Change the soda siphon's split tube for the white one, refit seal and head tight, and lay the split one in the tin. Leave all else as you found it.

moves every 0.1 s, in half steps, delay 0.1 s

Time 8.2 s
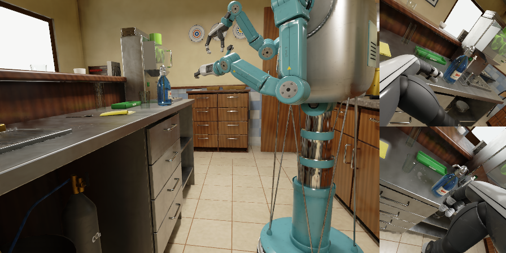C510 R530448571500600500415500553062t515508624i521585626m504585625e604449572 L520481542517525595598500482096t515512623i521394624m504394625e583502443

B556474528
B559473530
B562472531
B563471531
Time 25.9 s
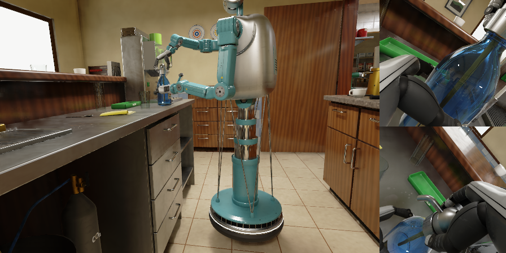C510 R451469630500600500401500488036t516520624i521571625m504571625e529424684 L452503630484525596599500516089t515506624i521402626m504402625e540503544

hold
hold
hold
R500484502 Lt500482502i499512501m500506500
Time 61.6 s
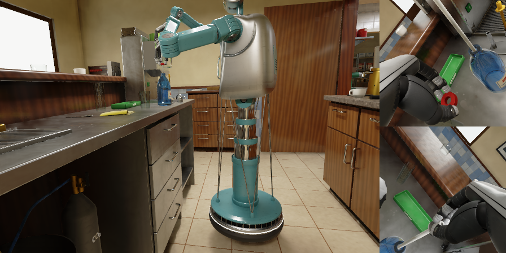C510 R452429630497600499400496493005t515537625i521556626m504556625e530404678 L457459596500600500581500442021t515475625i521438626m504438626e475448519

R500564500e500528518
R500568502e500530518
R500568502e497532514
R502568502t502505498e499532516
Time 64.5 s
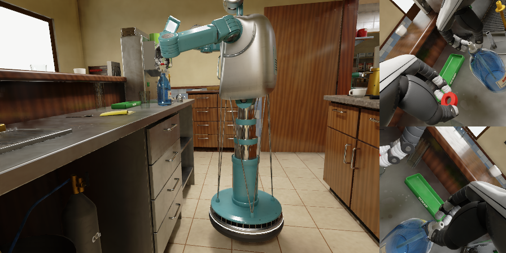C510 R452467630497600499400497493021t515529625i521565626m504565625e530424685 L456459596500600500581500442021t515475625i521438626m504438626e475448519

R503468510500494500500
R508462523500488500500t500498500i500502499m500502500e516478523
R516464545500476500500t500492500i500507499m500507500
R524470566502464498500t500487500i500512500m500513500 L500500502
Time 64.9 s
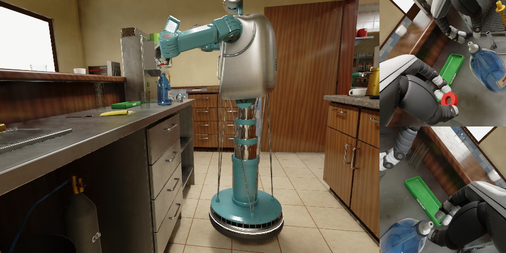C510 R454459635496600499402496483025t515527625i521567625m504567625e533420690 L456459596500600500581500442021t515475625i521438626m504438626e475448519

R530484590502454498500t500483500i500516500m500516500 L499500508
R533492604500446498500t500486500i500514500m500514500 L497500516
R537498609502442498500 L497498532
R537500609502442498500 L492496549
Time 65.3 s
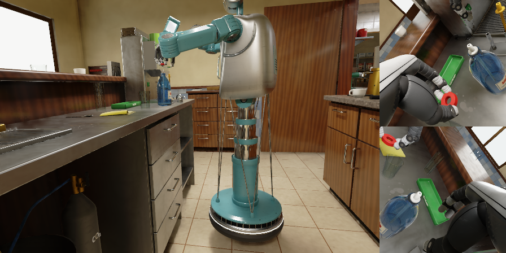C510 R460457653498600499412498453058t515511625i521583625m504583625e541423700 L456459599500600500581500442021t515475625i521438626m504438626e474448521

R535502609502442498500 L490494569
R535506607502444496500 L487494583
R535520601502452496500e515508511 L488496591
R532538594502462498500 L487496587
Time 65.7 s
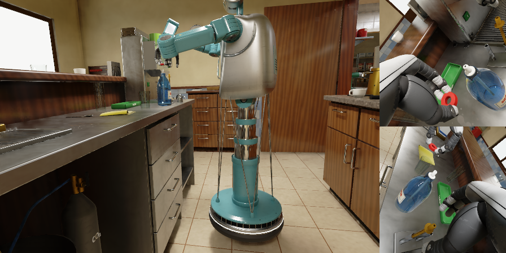C510 R468458676499600499438499421062t515508625i521585625m504585625e548427707 L454458614500600499581499442021t515475625i521438626m504438626e472447535

R529560582502474498500 L488498573
R524580570502486498500 L491500557
R519598555 L495504539
R514604541 L498504520
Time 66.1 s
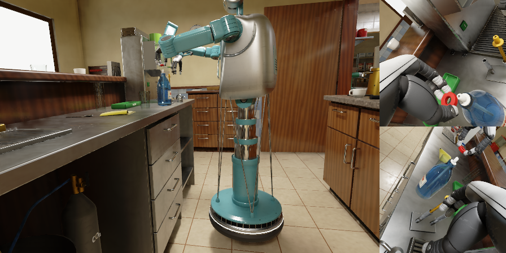C510 R473472693500600500452500412062t515508625i521585625m504585625e551432709 L452458629500600499581499442021t515475625i521438626m504438626e471444549

R508600525500500500500e510540499 L499502508
R505586512
R502564504
R500542500
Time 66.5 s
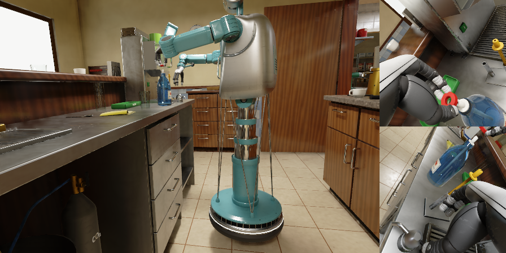C510 R475492697500600500452500412062t515508625i521585625m504585625e553441709 L452458631500600500581500442021t515475625i521438626m504438626e472444552

R498520500
R500508500
hold
hold
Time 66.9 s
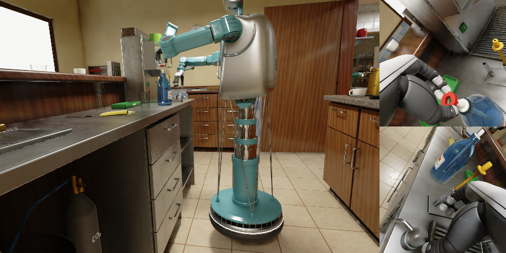C510 R475496697500600500452500412062t515508625i521585625m504585625e553444708 L452458630500600500581500442021t515475625i521438626m504438626e472444552

hold
L498504500
L498510500
L498512502
L498512502
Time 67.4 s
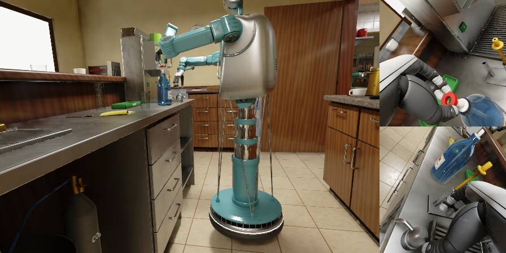C510 R475496697500600500452500412062t515508625i521585625m504585625e553444709 L451460631500600500581500442021t515475625i521438626m504438626e472445551

L498512502
L500512502
L500512502
L500510502
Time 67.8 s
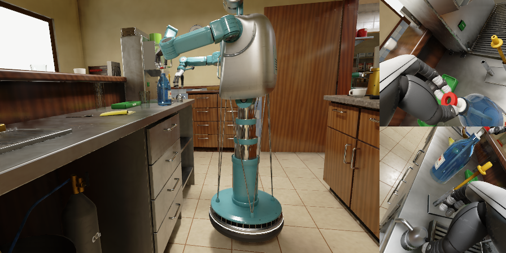C510 R475496697500600500452500412062t515508625i521585625m504585625e553444709 L451462631500600500581500442021t515475625i521438626m504438626e472447551

L500510500
L500512500
L500512500
L500512500
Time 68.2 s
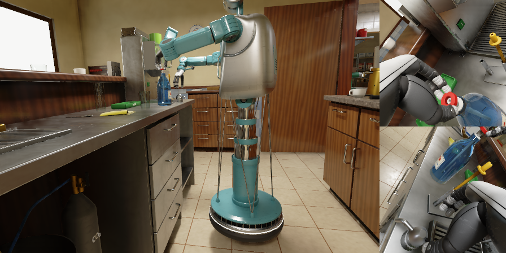C510 R475496697500600500452500412062t515508625i521585625m504585625e553444709 L451464631500600500581500442021t515475625i521438626m504438626e472448551

L500512500
L498512500
L498510500
L500512500
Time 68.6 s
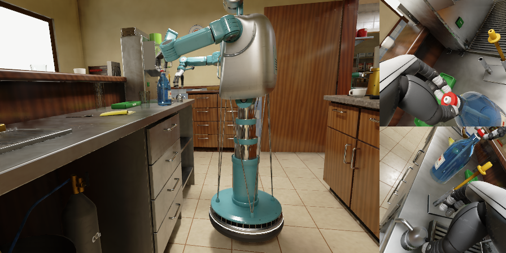C510 R475496697500600500452500412062t515508625i521585625m504585625e553444709 L451467631500600500581500442021t515475625i521438626m504438626e473449550

L502510500
L500506500
hold
hold
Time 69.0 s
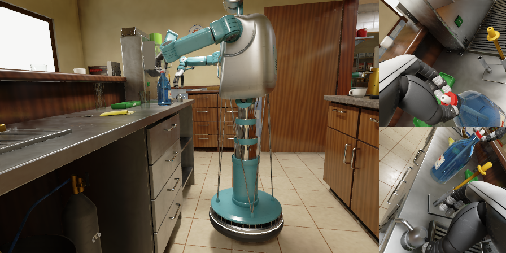C510 R475496697500600500452500412062t515508625i521585625m504585625e553444709 L451468631500600500581500442021t515475625i521438626m504438626e473450550

R498510500t500501500i500498500m500499500 Lt502487497i499511496
R498524500t500502500 Lt501494499i500505499m500501500
R498544500t501509500i500494500m500497500 Lt500501500i500499500m500499500
R498560500t500502500i500498500m500499500 L500500500t500501500
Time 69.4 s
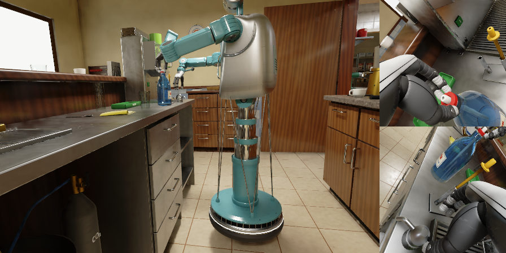C510 R475499698500600500452500412059t515510625i521584625m504585625e553445708 L451468631500600500581500442022t515475625i522437626m504438626e473450550

R498574500t501508499i500494500m500496500 L502490500t500502500i500498500m500498500
R500580502t500498500i500501500m500499500 L502478498t500502500i500498500m500497500
R500572500 L501464494502500500500t500504500i500496500m500496500
R500556500t500501500i500497500m500497500 L503458484506498499500t500508500i500489500m500489500
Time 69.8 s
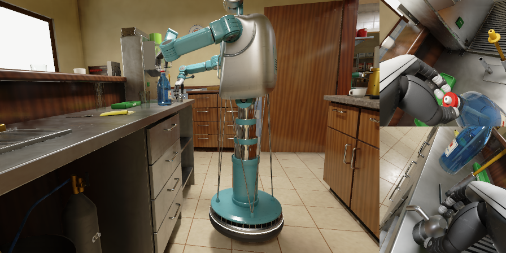C510 R475515698500600500452500412051t515515624i521580625m504582625e550452704 L451466631500600500581500442027t515478625i522435626m504436626e473449550

R500536500t500504500i500495500m500495500 L507466463514492497500t500512500i500485500m500485500
R500520500 L509486441524488494500t500515500i500483499m500483500e500520428
Rt500504500i500495500m500495500 L511516419533482491500t500516499i500483499m500482499
Rt500504500i500495500m500495500 L512544409543478488500t500517499i499483499m500482499
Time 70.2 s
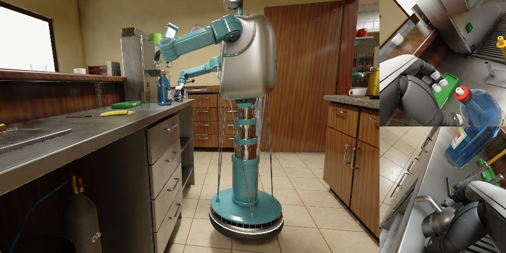C510 R475522698500600500452500412044t515517625i521575625m504577625e548456700 L453461620503599517586506449064t515494625i522415626m504415626e473453536

Rt500504500i500495500m500495500 L511560417549476488500t500516499i499483500m500482500
Rt500499500i500501500m500495500 L511566435551474488500t500513499i500488500m500484500
R500500500i500501500m500495500 L507566461553472487500i500493499
Rm500498500 L503566484555472487500i500496499
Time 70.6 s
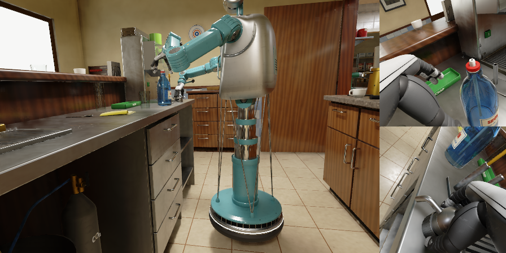C510 R475522698500600500452500412041t515517625i521574625m504572625e548456700 L455472608505587549594513468096t515510623i521398625m504396626e484465514

Rt501514498i499492499m500498499 L502566496555472487500
Rt501522496i499486497m501495498 L502568500555472487500
Rt501517497i500490498 L502568502557472487500
Rt501518496i500488497m500494498 L502568502555472487500
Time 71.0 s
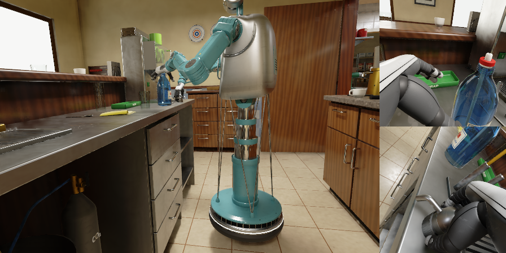C510 R475522698500600500452500412037t515520624i521573625m504571625e548456700 L455486608497556583599511496096t515512623i521395625m504394625e510484503

Rt501522495i500486497m500493498 L504562502549476488500
Rt502523494i499485496m500492497 L504554502541478490500
L502538502532484493500
L500526502520490494500
